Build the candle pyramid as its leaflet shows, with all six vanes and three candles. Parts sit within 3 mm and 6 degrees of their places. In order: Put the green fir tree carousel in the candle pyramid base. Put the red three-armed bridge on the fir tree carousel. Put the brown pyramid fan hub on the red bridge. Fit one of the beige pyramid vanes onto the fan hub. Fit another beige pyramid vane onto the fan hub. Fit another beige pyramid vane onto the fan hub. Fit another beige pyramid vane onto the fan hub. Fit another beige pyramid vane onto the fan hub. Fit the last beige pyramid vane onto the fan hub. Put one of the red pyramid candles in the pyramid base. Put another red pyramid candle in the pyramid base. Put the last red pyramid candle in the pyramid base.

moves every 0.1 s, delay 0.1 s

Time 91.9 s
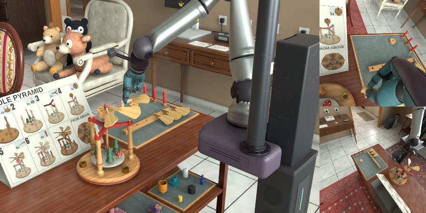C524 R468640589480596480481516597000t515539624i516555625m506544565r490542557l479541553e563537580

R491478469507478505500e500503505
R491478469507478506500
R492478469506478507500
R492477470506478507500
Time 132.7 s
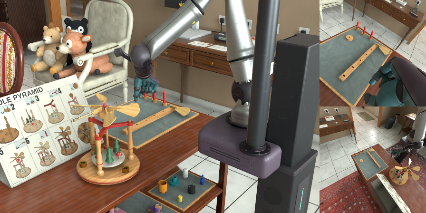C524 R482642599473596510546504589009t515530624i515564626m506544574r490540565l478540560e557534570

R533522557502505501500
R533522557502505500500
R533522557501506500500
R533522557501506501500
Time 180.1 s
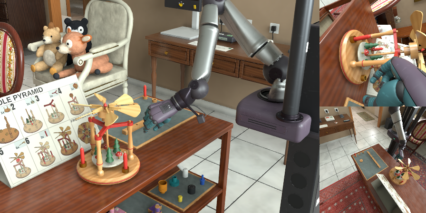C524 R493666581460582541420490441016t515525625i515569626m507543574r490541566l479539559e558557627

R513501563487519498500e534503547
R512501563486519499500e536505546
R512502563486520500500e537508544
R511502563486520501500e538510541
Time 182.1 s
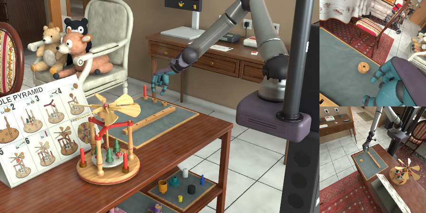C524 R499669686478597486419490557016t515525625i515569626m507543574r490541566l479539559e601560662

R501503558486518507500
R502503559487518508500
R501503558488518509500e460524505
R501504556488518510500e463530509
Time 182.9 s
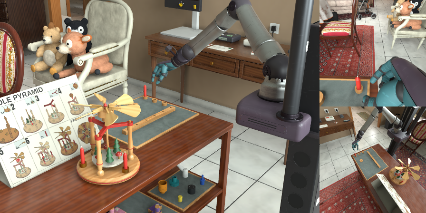C524 R496671724452584472449500586016t515525625i515569626m507543574r490541566l479539559e590569666

R488518504
R492514498
hold
hold
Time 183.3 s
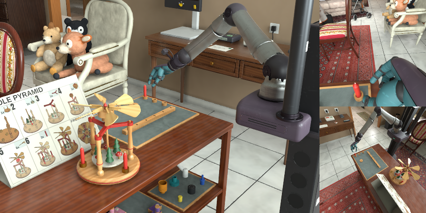C524 R491676727449581472454501589016t515525625i515569626m507543574r490541566l479539559e587576669

hold
hold
R500507496
R496512493
R490518490
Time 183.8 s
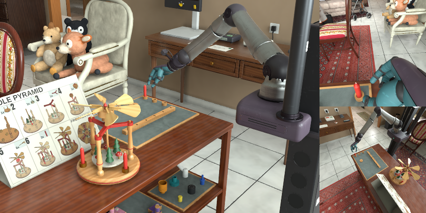C524 R491677726449581473454501589016t515525625i515569626m507543574r490541566l479539559e587577669

R487521488
R488519489500501501500
R491515490
R496509493
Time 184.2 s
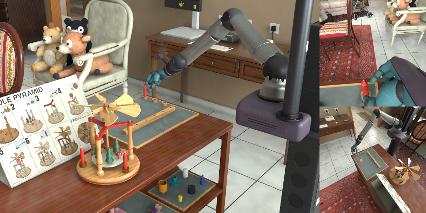C524 R486682724449581473454501589016t515525625i515569626m507543574r490541566l479539559e585582671

hold
hold
Rt500507500i500494500
hold
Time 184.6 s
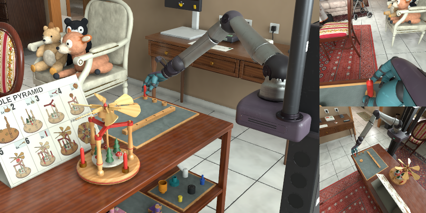C524 R484684723448581473454501589016t515525625i515569626m507543574r490541566l479539559e584584672

Rt500507500i501494500
Rt500506500i501494500
Rt500506500i501494500
Rt499506500i500494500
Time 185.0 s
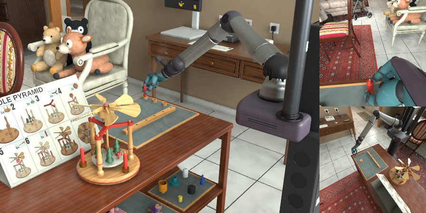C524 R484684723448581473454501589004t515533625i516562626m507543574r490541566l479539559e584584672

Rt500504499i500496499
Rt501508497i501492497m500500498r500500498l500500498
Rm500500497r500500497l501500497
Rt501511497i502490497m500500497
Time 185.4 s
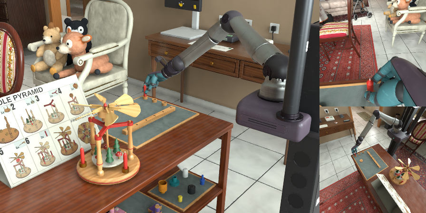C524 R484684723448581473454501589002t515535625i516559626m507543573r490541566l479539559e584584672

Rm500500497r500500497l501501497
Rm500500497r500500497
hold
Ri501490497m500500497r499500497l500500498
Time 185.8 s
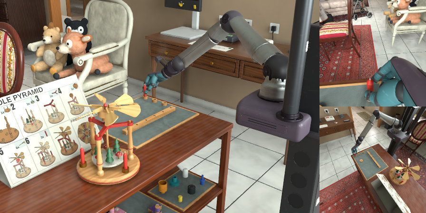C524 R484684723448581473454501589001t515536625i516559626m507543569r491541561l479540555e584584672

hold
R504499497
R504493497m500501498r500501498l500501499
R503487494500499501500
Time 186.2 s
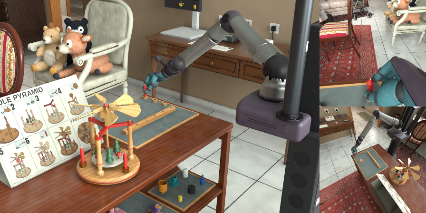C524 R484683723448581473454501589001t515536625i516559626m507544566r490540559l479540553e584584672

R502484490500497501500
R500486479500493501500
R497490466500487501500
R493495453501482501500
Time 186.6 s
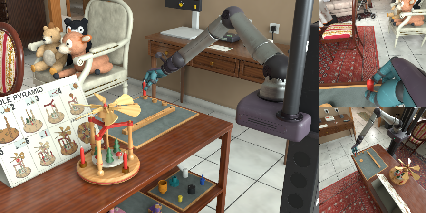C524 R483678719449581470450500586002t515536625i516559626m507545565r490541558l479541552e584580670

R491497444501479501500e479504492
R489497439500477501500e475504490
R487496438500476501500
R487496437500476501500
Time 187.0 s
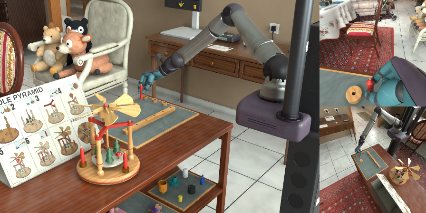C524 R479676700457581459430499571001t515536625i516559626m507545565r490541558l479541552e584576668

R487497435500476501500
R487496434500476501500
R486496432500477501500
R486495431500479501500
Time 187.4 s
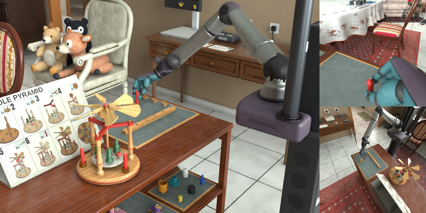C524 R475674678470581449413498549001t515536625i516559626m507545565r490541558l479541552e580574665

R486495431500481501500
R487495430499483501500
R486495431499484501500
R487496431499486501500e467508482
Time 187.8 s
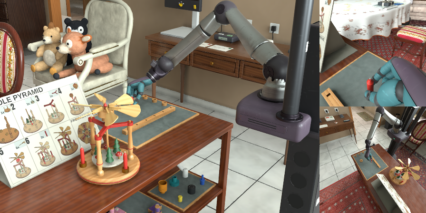C524 R470673654482581444404498528001t515536625i516559626m507545565r490541558l479541552e575572660

R487496431500488501500e467507480
R487495430500490501500
R487495430500491501500
R487495430499491501500
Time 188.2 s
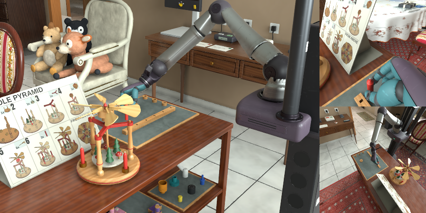C524 R465671630489581442401497514001t515536625i516559626m507545565r490541558l479541552e568571654

R487496430499491501500
R488498431500492501500
R490501433500493501500
R493506437
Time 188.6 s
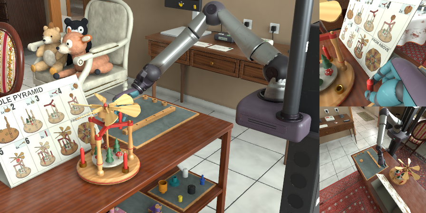C524 R461670607495580441400496503001t515536625i516559626m507545565r490541558l479541552e561571648

R496512442499498501500
R498514452
R500513464
R501509478
